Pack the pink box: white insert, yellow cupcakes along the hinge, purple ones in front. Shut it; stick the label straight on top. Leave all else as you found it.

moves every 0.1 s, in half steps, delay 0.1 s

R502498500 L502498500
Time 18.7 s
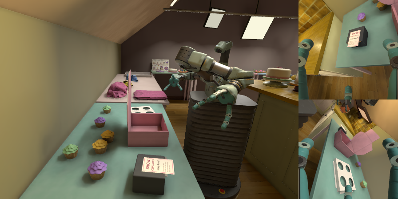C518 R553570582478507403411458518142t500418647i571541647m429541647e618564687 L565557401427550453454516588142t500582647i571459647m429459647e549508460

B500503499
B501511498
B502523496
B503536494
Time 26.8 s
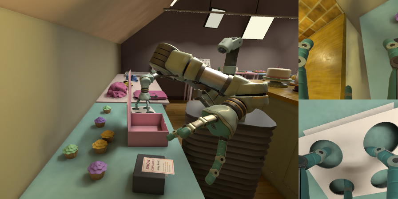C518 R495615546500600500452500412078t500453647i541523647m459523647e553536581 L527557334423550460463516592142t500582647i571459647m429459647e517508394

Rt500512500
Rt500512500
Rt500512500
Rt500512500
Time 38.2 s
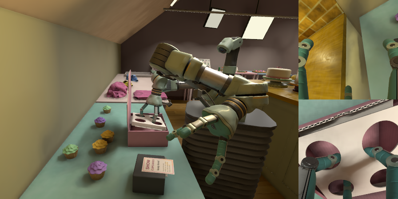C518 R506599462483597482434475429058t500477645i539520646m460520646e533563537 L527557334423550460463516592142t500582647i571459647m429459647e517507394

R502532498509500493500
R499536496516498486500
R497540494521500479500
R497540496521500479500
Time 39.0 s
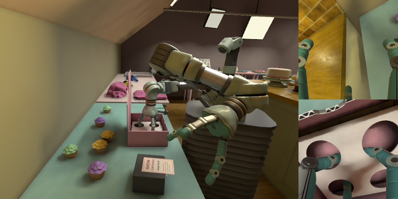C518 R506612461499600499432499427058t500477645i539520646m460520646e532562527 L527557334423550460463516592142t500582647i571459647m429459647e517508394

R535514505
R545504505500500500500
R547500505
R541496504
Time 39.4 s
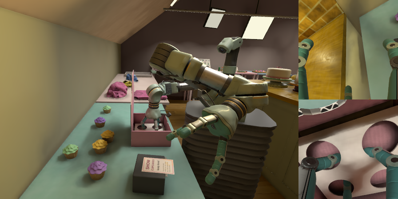C518 R512615462500600500432500427058t500477645i539520646m460520646e532566528 L527557334423550460463516592142t500582647i571459647m429459647e517507394

R533498505
R521496503
R510498503
hold
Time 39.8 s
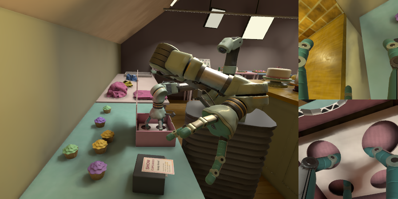C518 R516615462500600500432500427058t500477645i539520646m460520646e533567530 L527557334423550460463516592142t500582647i571459647m429459647e517507394

hold
L504496499
L507494495496500499500
L502496502500500500500
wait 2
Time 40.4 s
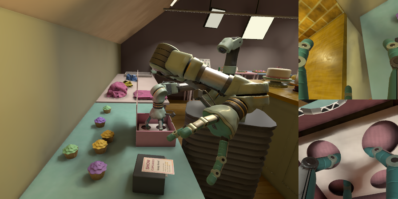C518 R516615462500600500432500427058t500477645i539520646m460520646e533567530 L528557334423550460463517591142t500582647i571459647m429459647e517508394

hold
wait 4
L504496499
L507494495496500499500
L514490482489498494500
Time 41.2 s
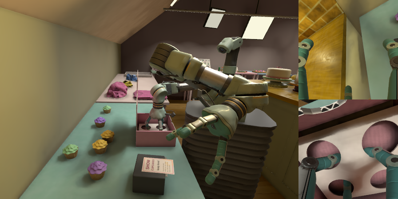C518 R516615462500600500432500427058t500477645i539520646m460520646e533567530 L527557334423550460463516592142t500582647i571459647m429459647e517508394

L521482467480498489500
L527474452469498482500
L533464439460498476500
L540450427451498469500e482560472
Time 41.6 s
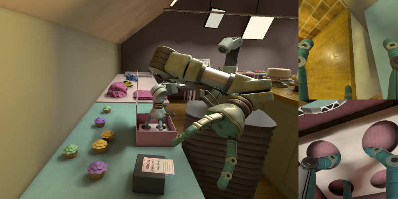C518 R516615462500600500432500427058t500477645i539520646m460520646e533567530 L531553326429550451465535587142t500582647i571459647m429459647e516512391

L543434421444498460500e483570466
L543418419436502453500e484578460
L537400422429504444500e490580457
L528386427424508434500e495588450
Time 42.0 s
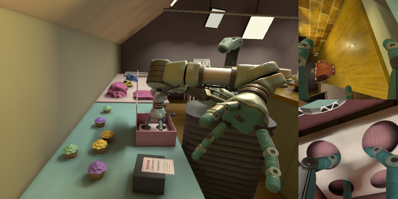C518 R516615462500600500432500427058t500477645i539520646m460520646e533567530 L539540311442547433481572567142t500582647i571459647m429459647e514524384

L511372438420510425500e500592447
L487364451419514415500e510596442
L459362468417518405500e518594441
L429370482418524395500e527596435
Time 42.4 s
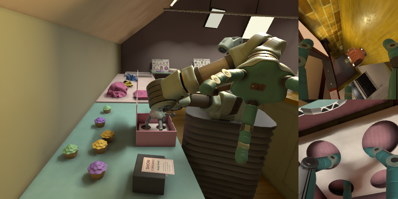C518 R516615462500600500432500427058t500477645i539520646m460520646e533567530 L538517300457535417529593524142t500582647i571459647m429459647e516539373

L400386496421526388500e539588432
L378406506424526384500e550584426
L364422510426524392500e567572417
L365434514428526411500e587554406
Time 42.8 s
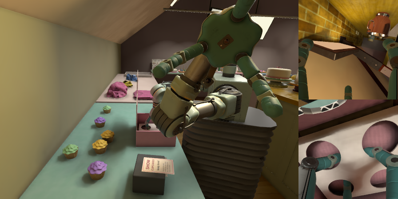C518 R516615462500600500432500427058t500477645i539520646m460520646e533567530 L518498300464522409583551479142t500582647i571459647m429459647e524552361

L375444518434530437500e603530402
L390458524445534456500e610506407
L397480529456536464500e611490417
L401506529466538464500e614474425
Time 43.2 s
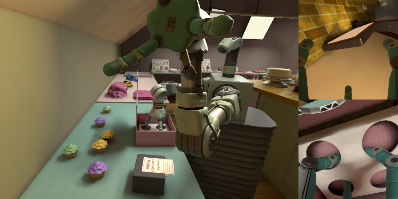C518 R516615462500600500432500427058t500477645i539520646m460520646e533567530 L498491302454505411589512455142t500582647i571459647m429459647e537555348

L409536525476538463500e614464435
L424562517486534460500e613454445
L441580509496530460500e607442456
L459590498504524461500e597432470
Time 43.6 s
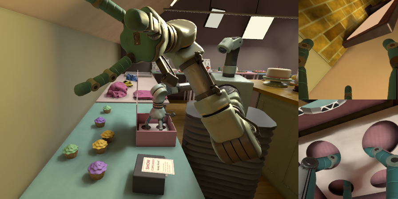C518 R516615462500600500432500427058t500477645i539520646m460520646e533567530 L480501306437508423575481437142t500582647i571459647m429459647e561547335

L478596489511518462500e592434478
L497596482515512465500e579430488
L513590478518506469500e572432496
L526582474518502473500e563432503
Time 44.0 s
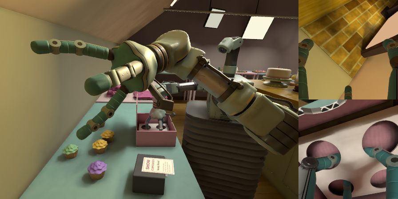C518 R516615462500600500432500427058t500477645i539520646m460520646e533567530 L477519303435528429564471429142t500582647i571459647m429459647e577535332

L534570473519498477500e550440507
L538560472517494481500e542444510
L539548474516492484500e532450511
L537538476514492488500e526454512
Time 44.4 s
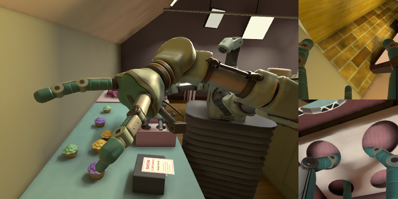C518 R516615462500600500432500427058t500477645i539520646m460520646e533567530 L483532298441543432563470428142t500582647i571459647m429459647e586524333

L534526481513494490500e520464511
L530518485509494493500e514472510
L523510491505496495500e507482507
L514504496e501490504
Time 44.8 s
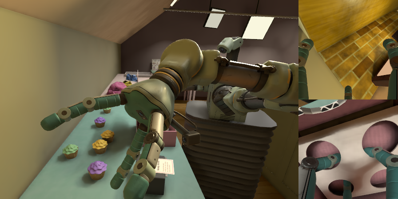C518 R516615462500600500432500427058t500477645i539520646m460520646e533567530 L489537295446550432564472428142t500582647i571459647m429459647e590518335

hold
L504498501
hold
hold
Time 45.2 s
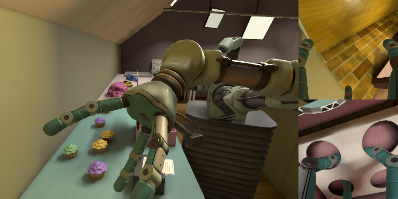C518 R516615462500600500432500427058t500477645i539520646m461520646e533567530 L489537294447551432564472428142t500582647i571459647m429459647e591517336

hold
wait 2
L505492503
L507492503
hold
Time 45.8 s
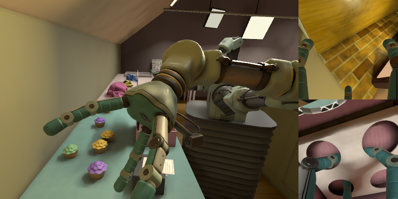C518 R516615462500600500432500427058t500477645i539520646m461520646e533567530 L489537294447551432564472428142t500582647i571459647m429459647e591517336

hold
hold
hold
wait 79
L482510513504508501500t500498500i498501500m502501500
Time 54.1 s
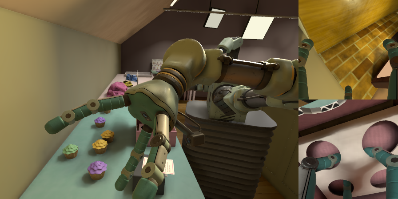C518 R516615462500600500432500427058t500477645i539520646m461520646e533567530 L490536295447551432564472428142t500582647i571459647m429459647e591517336

Rt500495501i496500500m504500500 L459524524510518501500t500490500i491505500m509505500
Rt500481503i503504501m497504501 L431544536514530502500t500488500i490506500m510506500
Rt500469502i510508501m491508500 L415554543517536504500t500490500i490506500m510506500
Rt500472500i511508500m490508500 L404560550519540505500t500493500i491505500m509505500
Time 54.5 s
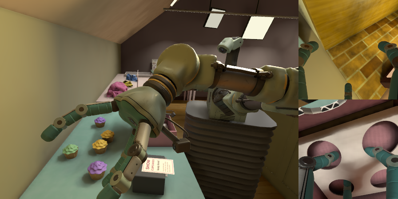C518 R516615462500600500432500427077t500459648i543524647m457524647e533567530 L479544300437555445552478418123t500570647i560465647m440465647e586523334

R502492502 L403560553521542505500t500494500i490506500m510506500
R502462502 L403560555521542505500t500495500i490506500m510506500
R503426504i501501500 L405560556519542505500t500494500i490506500m510505500
R503390506 L403560559519542505500t500493500i490506500m510506500
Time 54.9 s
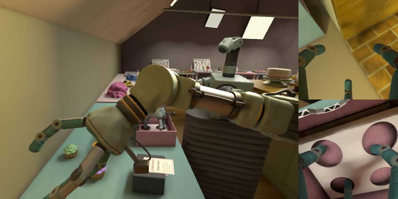C518 R516610462500600500432500427100t500443646i550529647m450529647e532563530 L460555310425559470530491405100t500562647i548472647m452472647e574536332

R505376518498500502500 L404560561517542504500t500492500i491505500m509505500
R508388551493500509500 L404560563516542502500t500492500i496502500m504502500
R509412590486500516500 L407560566516542502500t500491500i497502500m503502500
R512440622483500521500 L410558574516542502500t500491500e376584565
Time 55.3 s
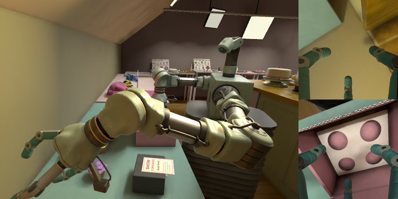C518 R517590469495600496432494427100t500442646i550529647m450529647e532550539 L442567321420560498504502400082t500552647i541476647m459476647e555555337

R512458636479500525500 L413556581514540502500t500500499i494503499m506503499
R512470640478500528500 L420550591510538499500t500492499i485509497m515509497
R514474639476500530500 L434544601505536495500t500497500i497502500m503502500
R514474637476500530500 L462526615497530492500i505497501m495497501
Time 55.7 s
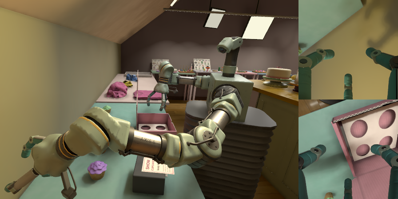C518 R518584490481597484434475429100t500442646i550529647m450529647e538552560 L429576335422559520483510402063t500546646i532482645m468482645e540562347

R514474637474500532500 L492510626490522489500
R514474637474500532500 L519502631488518486500m495497500
R514474637474500532500 L531502631489518483500
R514474637474500530500 L537508628495520481500
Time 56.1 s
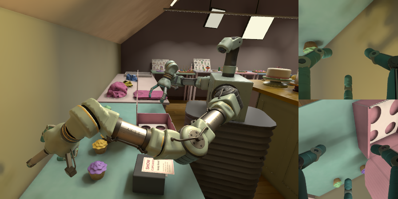C518 R520579517460586468443449435100t500442646i550529647m450529647e564564593 L428579360431567528468506406074t500545647i539478647m461477647e533565352

R512474638476500530500 L541512627499522480500
R512476638478500529500 L547516625503524477500
R510476636480502527500e650544555 L552516622504524475500
R509478620481502523500 L562516616506522469500
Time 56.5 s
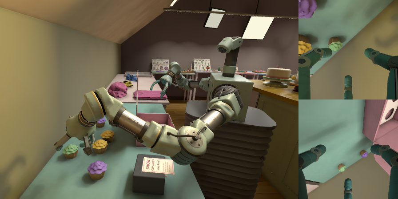C518 R521575542446572456454431444100t500442646i550529647m450529647e592574608 L435583383445575536456512411074t500545647i539477647m461477646e532566354

R508482596486502516500 L571514613503518467500
R506488558492500511500 L574520606501512464500
R504492526 L571530599499508466500
L550546578498504472500
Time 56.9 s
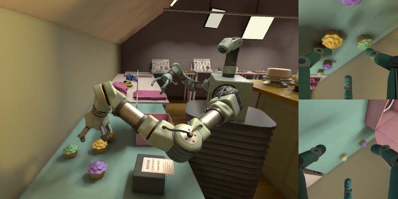C518 R522572554440564452460424449100t500442646i550529647m450529647e606576611 L448587403465584541453522415074t500545647i539477647m461477646e529566356

L526554553500502484500
L508542527
L503520510
L502502502
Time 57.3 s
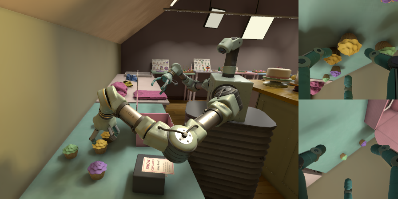C518 R522572554440564452460424449100t500442646i550529647m450529647e606576611 L452595410472587541454525415074t500545647i539477647m461477646e528568358

hold
hold
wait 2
R502500500
L502498498
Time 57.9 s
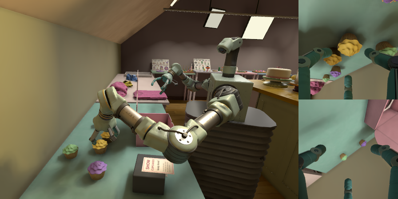C518 R522572554440564452460424449100t500442646i550529647m450529647e606576611 L452595410472587541454525415074t500545647i539477647m461477646e528569358

hold
R502498500
hold
L502496500
hold
L499508504
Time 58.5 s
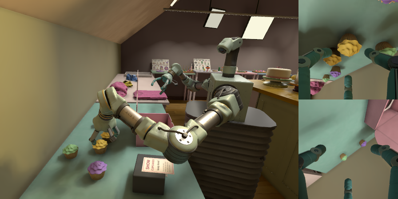C518 R522572554440564452460424449100t500442646i550529647m450529647e606576611 L452595409472587541454525415074t500545647i539477647m461477646e528569358

L495530509
L490550514500502500500
L488558516
L490552514
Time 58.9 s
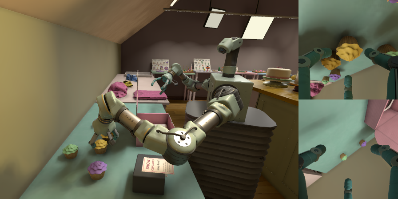C518 R522572554440564452460424449100t500442646i550529647m450529647e606576611 L450601411472587541453525415074t500545647i539477647m461477646e528571359

L494542513
L497526508
L499514504
L500502502
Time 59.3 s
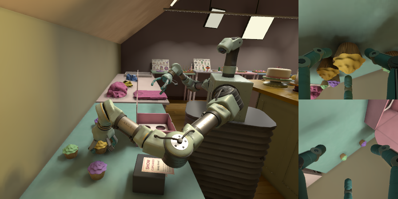C518 R522572554440564452460424449100t500442646i550529647m450529647e606576611 L449609413472587541453525415074t500545647i539477647m461477646e527575361

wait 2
Lt500491500i493504500m507504500
Lt500488500i489506500m510506500
Lt500488500i489506500m510506500
Lt500487500i489506500m510506500
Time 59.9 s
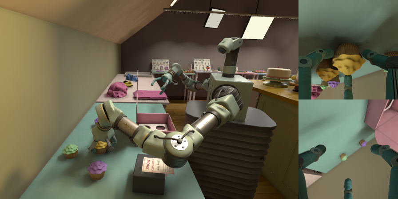C518 R522572554440564452460424449100t500442646i550529647m450529647e606576611 L448609413472587541453525415058t500536647i532481647m467481647e527576361

Lt500493500i495503500
Lt500497498i495504497m505503498
Lt500495497i491507496m509506496
hold
